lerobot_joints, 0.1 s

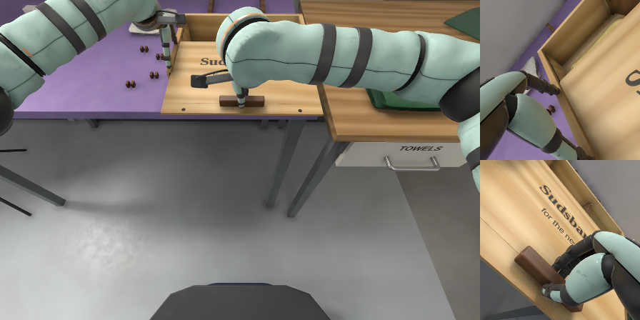R joints 98 38 -70 101 87 -107 119, 561 -4 91, 0 -1 -100, 100 -1 0, 13, tips 13 25 104, 17 50 105, 4 51 105. L joints 91 45 -60 65 81 -81 67, 728 178 94, 1 0 -100, -100 -4 -1, 81, tips 13 12 102, 18 -89 104, 3 -113 99. Torso joints 159. Base. Head 0 45. Camera 194 0 435, 52 0 -86, 0 -100 0
{"right_j1.pos": 97.7, "right_j2.pos": 37.6, "right_j3.pos": -70.4, "right_j4.pos": 101.0, "right_j5.pos": 87.1, "right_j6.pos": -107.2, "right_j7.pos": 118.7, "right_grip.pos": 16, "right_thumb_x.pos": 12.5, "right_thumb_y.pos": 24.8, "right_thumb_z.pos": 104.4, "right_index_x.pos": 17.2, "right_index_y.pos": 50.3, "right_index_z.pos": 104.9, "right_middle_x.pos": 3.7, "right_middle_y.pos": 50.7, "right_middle_z.pos": 105.0, "left_j1.pos": 90.7, "left_j2.pos": 44.9, "left_j3.pos": -59.9, "left_j4.pos": 65.5, "left_j5.pos": 80.7, "left_j6.pos": -80.9, "left_j7.pos": 67.3, "left_grip.pos": 100, "left_thumb_x.pos": 12.9, "left_thumb_y.pos": 11.6, "left_thumb_z.pos": 102.3, "left_index_x.pos": 17.7, "left_index_y.pos": -88.7, "left_index_z.pos": 104.4, "left_middle_x.pos": 3.0, "left_middle_y.pos": -112.6, "left_middle_z.pos": 98.9, "t1.pos": 158.9, "forward.pos": 0.0, "left.pos": 0.0, "turn_left.pos": 0.0, "pan.pos": 0.0, "tilt.pos": 45.0}

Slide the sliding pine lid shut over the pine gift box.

{"right_j1.pos": 97.6, "right_j2.pos": 37.2, "right_j3.pos": -70.1, "right_j4.pos": 99.5, "right_j5.pos": 86.6, "right_j6.pos": -106.5, "right_j7.pos": 117.3, "right_grip.pos": 0, "right_thumb_x.pos": 13.8, "right_thumb_y.pos": 40.8, "right_thumb_z.pos": 99.4, "right_index_x.pos": 16.9, "right_index_y.pos": 41.6, "right_index_z.pos": 101.8, "right_middle_x.pos": 4.1, "right_middle_y.pos": 44.9, "right_middle_z.pos": 102.8, "left_j1.pos": 90.4, "left_j2.pos": 44.7, "left_j3.pos": -60.0, "left_j4.pos": 65.0, "left_j5.pos": 80.6, "left_j6.pos": -80.7, "left_j7.pos": 67.0, "left_grip.pos": 100, "left_thumb_x.pos": 12.9, "left_thumb_y.pos": 10.3, "left_thumb_z.pos": 103.1, "left_index_x.pos": 17.7, "left_index_y.pos": -88.0, "left_index_z.pos": 104.3, "left_middle_x.pos": 3.1, "left_middle_y.pos": -112.5, "left_middle_z.pos": 99.0, "t1.pos": 158.6, "forward.pos": 0.0, "left.pos": -0.1, "turn_left.pos": 0.0, "pan.pos": 0.1, "tilt.pos": 45.0}
